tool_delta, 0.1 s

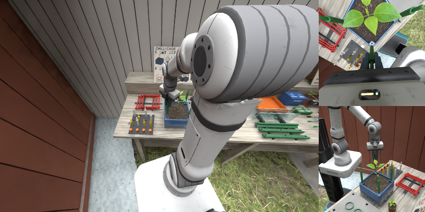R 54 475 445, 0 100 -1, 70 0 -72, 14. Base. Head -18 48. Camera 735, 0 74 67, 100 0 0

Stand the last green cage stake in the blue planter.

R500500502500500500486 E501500
